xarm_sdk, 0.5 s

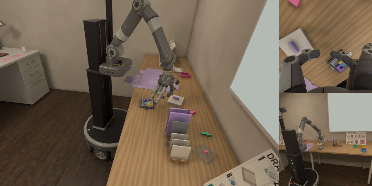R 540 -197 85, 11 -10 -99, -60 -80 1, 29, tips 0 -28 157, 30 121 160, 0 24 159, -30 118 163. Base. Camera 596 -1126 655, -22 83 -52, 95 30 6
arm.set_servo_cartesian([540.1, -197.4, 84.9, 179.3, -8.4, -37.1])
arm.set_gripper_position(161)
arm.move_thumb(0.0, -28.3, 157.4)
arm.move_index(30.3, 121.1, 160.2)
arm.move_middle(0.0, 23.9, 159.3)
arm.move_ring(-30.3, 117.8, 162.9)
base.move(0.0, 0.0, 0.0)

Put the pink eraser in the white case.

arm.set_servo_cartesian([656.5, -201.9, 84.8, 179.9, -3.3, 0.2])
arm.set_gripper_position(169)
arm.move_thumb(0.0, -27.7, 157.2)
arm.move_index(30.3, 123.7, 157.6)
arm.move_middle(0.0, 25.8, 159.9)
arm.move_ring(-30.3, 124.9, 156.6)
